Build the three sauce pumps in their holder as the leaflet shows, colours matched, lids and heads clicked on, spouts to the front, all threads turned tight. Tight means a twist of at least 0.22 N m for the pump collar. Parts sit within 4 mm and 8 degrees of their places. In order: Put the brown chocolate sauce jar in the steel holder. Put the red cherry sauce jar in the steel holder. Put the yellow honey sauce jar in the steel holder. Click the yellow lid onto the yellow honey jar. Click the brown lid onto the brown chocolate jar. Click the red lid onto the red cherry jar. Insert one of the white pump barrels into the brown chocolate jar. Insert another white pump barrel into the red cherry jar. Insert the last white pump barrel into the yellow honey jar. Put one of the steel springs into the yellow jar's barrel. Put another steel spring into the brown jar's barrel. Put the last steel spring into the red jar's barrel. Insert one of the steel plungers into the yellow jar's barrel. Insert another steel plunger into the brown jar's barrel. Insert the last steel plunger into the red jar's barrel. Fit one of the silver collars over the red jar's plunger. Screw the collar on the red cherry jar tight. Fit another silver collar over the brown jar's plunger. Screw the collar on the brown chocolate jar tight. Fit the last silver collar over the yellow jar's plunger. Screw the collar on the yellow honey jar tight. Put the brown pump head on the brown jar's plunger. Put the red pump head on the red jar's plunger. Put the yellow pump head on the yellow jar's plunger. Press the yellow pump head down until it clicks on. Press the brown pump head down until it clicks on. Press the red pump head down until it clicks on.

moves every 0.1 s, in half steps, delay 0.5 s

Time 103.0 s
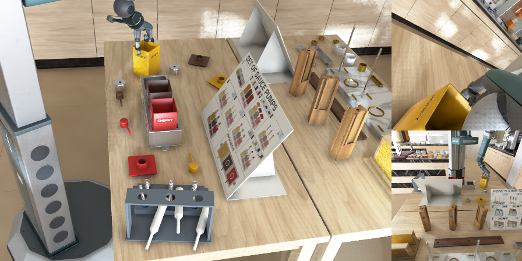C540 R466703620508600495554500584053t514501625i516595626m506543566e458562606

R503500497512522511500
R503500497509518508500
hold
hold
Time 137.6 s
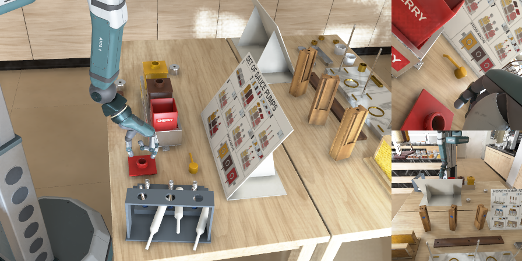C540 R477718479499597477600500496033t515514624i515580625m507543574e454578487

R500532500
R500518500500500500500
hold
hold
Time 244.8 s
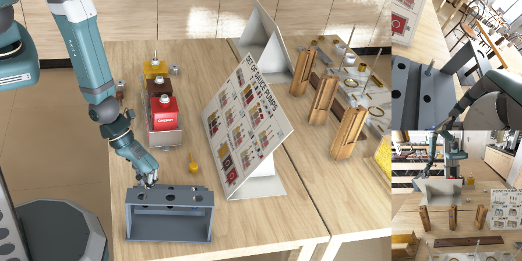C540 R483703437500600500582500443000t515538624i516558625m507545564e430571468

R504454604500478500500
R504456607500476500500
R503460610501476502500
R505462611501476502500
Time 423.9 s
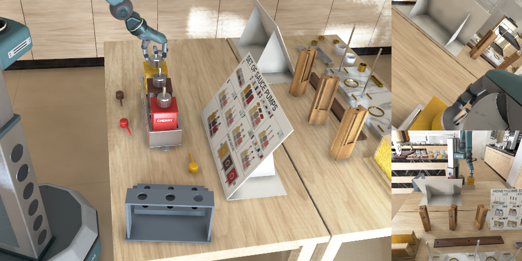C540 R480689577499600508598500517024t515520625i516573625m506545570e410560552

Rt481509499i518491499
Rt489510499i510491499
Rt499511500i501491499
Rt506511500i495490499
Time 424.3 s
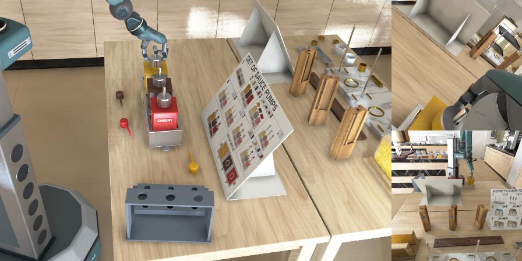C540 R479689576499600508598500517030t516516625i515577625m506545570e410560552

Rt507510500i494491499
Rt508507500i494494499
Rt509505500i494494498
Rt511504500i493495498
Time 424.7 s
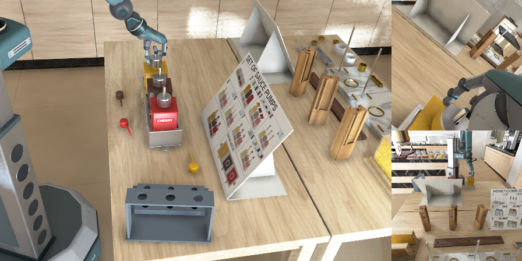C540 R479689576499600508598500517019t494522624i536569625m506545570e410560552

Rt512505500i491496498
Rt514505499i490496498
Rt515506499i490495498
Rt514508498i491493498
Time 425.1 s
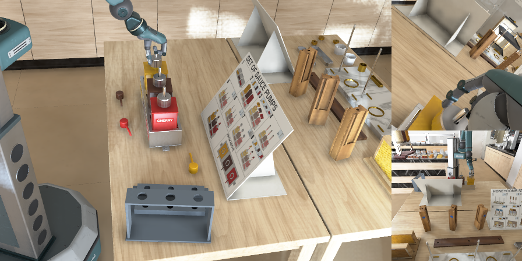C540 R479689576499600508598500517013t495527624i533565625m506545570e410560552

Rt512509498i493491498
hold
Rt503498500i497501500
Rt502495500i499504500
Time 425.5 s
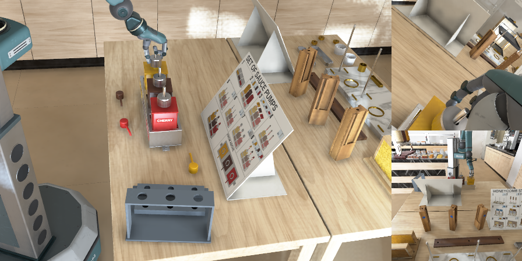C540 R480689576499600508598499517021t503522625i526570625m506545570e410560552

R499502498t499495500i501503500
Rt491498500i508501500
Rt482503500i516496500
Rt479508500i519492500
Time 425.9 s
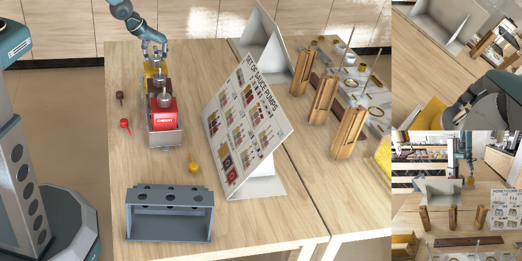C540 R480689576499600508598499517024t515520624i515573625m506545570e410560552

Rt486510500i514491500
Rt496510500i505491500
Rt504511500i497490499
Rt507511500i494490498
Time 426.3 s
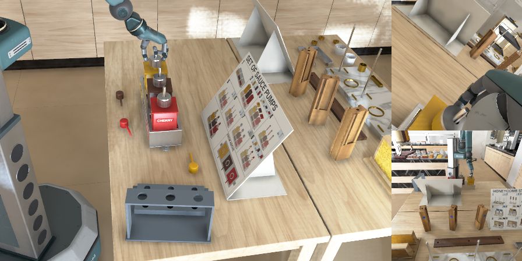C540 R479689576499600508598500517031t514515625i517577625m506545570e410561552

Rt508507500
Rt508505500i494494498
Rt510505500i493495498
Rt512505499i492496498
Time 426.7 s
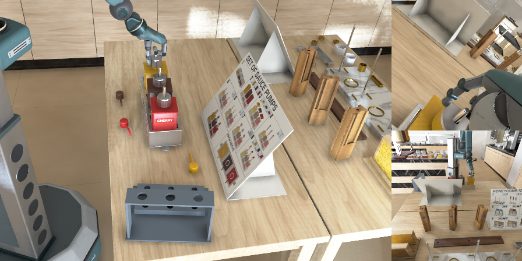C540 R479689576499600508598500517017t494524624i536568625m506545570e410561552

Rt513505499i491496498
Rt514506498i490495498
Rt513507498i490494498
Rt511509498i491492498
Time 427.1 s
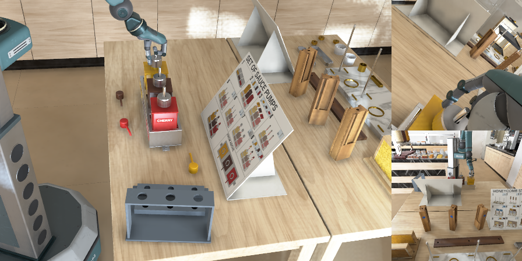C540 R479689576499600508598500517014t496526624i533565625m506545570e410561552

Rt508509498
Rt503499500i496501500
Rt501496500i498504500
Rt499495500
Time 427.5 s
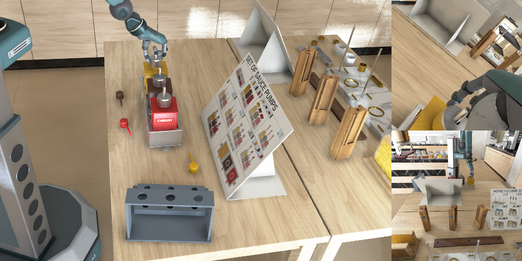C540 R479689576499600508598500517022t506521625i524571625m506545570e410561552

Rt494496500i505502500
Rt485500500i514498500
Rt479506500i519494500
Rt481509500i516491500
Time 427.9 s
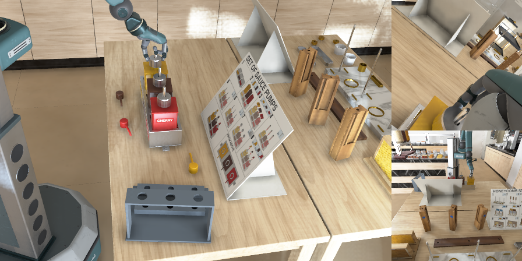C540 R479689577499600508598499517024t517520624i515574625m506545570e410561552

Rt491510500i508491500
Rt501511500i499490499
Rt507512500i495490498
Rt509508500i494492498
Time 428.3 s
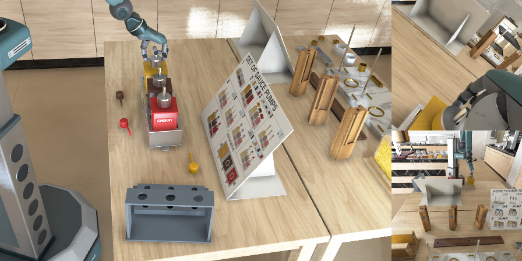C540 R479689576499600508598500517030t510515624i520577625m506545570e410561552

Rt509506500
Rt510505500i494494498
Rt510505500i492495498
Rt512505499i491496498
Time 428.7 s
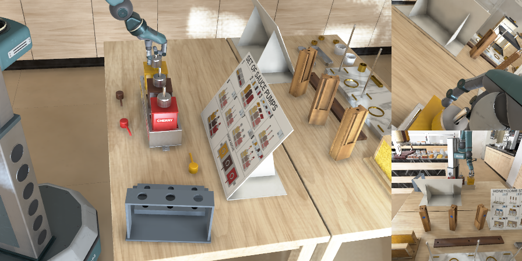C540 R479689576499600508598500517015t494525624i535566625m506545570e410561552

Rt513505499i490495498
Rt514507498i490494498
Rt513508498i491492498
Rt510509498i493491498
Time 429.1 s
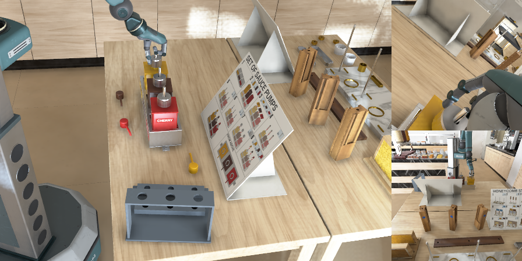C540 R479689576499600508598500517015t497525624i533566625m506545570e410561552

Rt505500500i495500500
Rt502497500i497502500
Rt501495500i499503500
Rt497496500i502502500
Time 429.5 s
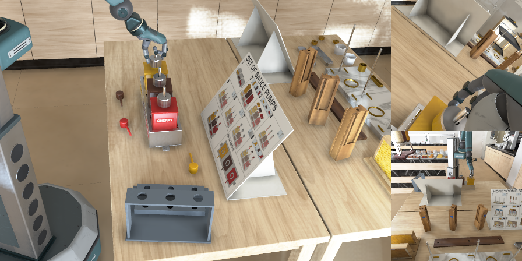C540 R480689576499600508598499517023t508520625i522572625m506545570e410561552

Rt489499500i510500500
Rt481504500i518495500
Rt480509500i519491500
Rt487510499i512491499
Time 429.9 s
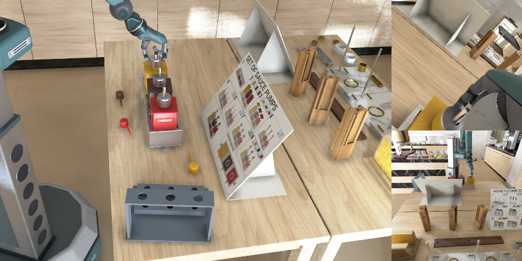C540 R479689576499600508598499517026t516519625i514575625m506545570e410561552

Rt497510500i502491499
R500502500t505511500i496490498
Rt507510500i494490498
Rt509507501i495493499
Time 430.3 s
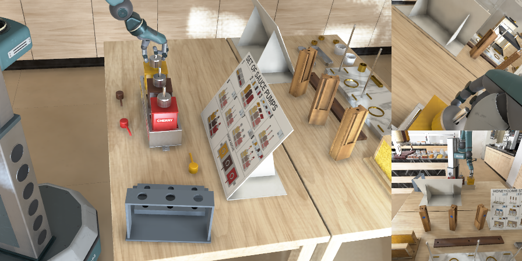C540 R479689576499600508598500517029t506516625i524576626m506545570e410561552

Rt509505501i494494499
Rt511504500i493495499
Rt512504499i491496498
Rt513505499i490496498
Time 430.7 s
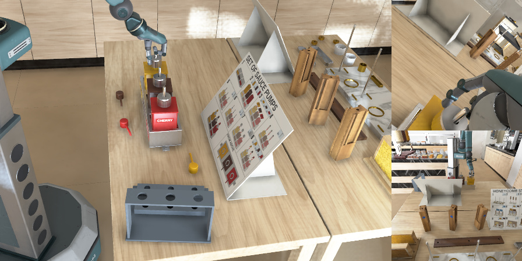C540 R479689576499600508598500517013t495527624i534565625m506545570e410561552

Rt514506499i490495498
Rt514508498i491493498
Rt513509498i493492498
hold
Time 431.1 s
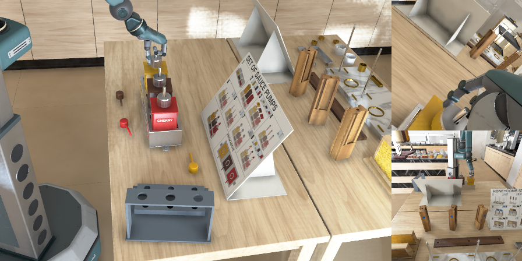C540 R479689576499600508598500517015t497525625i531566625m506545570e410561552

Rt505498500i497501500
Rt502495500i498504500
Rt500495500i499504500
Rt493497500i507501500
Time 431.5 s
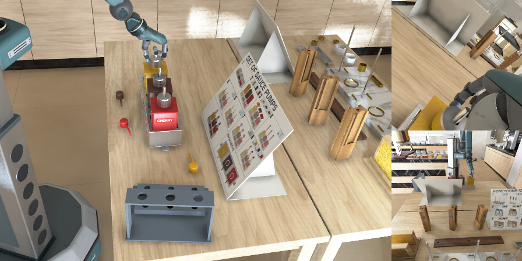C540 R480689576499600508598499517023t509520625i520572625m506545570e410561552

Rt484502500i515497500
Rt479507500i520493500
Rt484510500i515491500
Rt494510499i507491499
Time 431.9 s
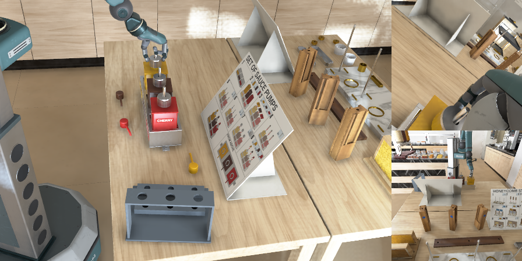C540 R479689576499600508598499517027t516518624i514575625m506545570e410561552

Rt503511500i498490499
Rt507511500i494490498
Rt508507501
Rt508506501i494494499
